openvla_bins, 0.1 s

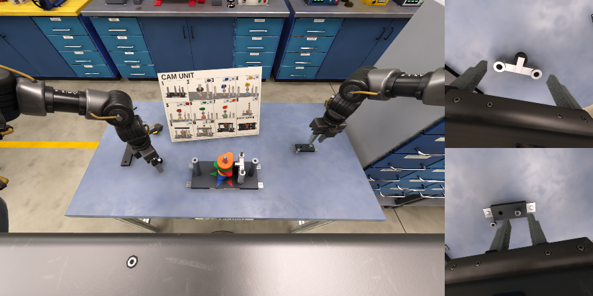R 404 -35 740, 0 54 84, 100 -7 4, 31. L -289 50 722, 0 54 84, 65 64 -42, 110. Base. Head 0 57. Camera 1525, 0 -54 -84

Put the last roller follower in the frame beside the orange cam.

128 128 128 128 128 128 73 128 130 131 128 128 128 255 128 128 128 128 128
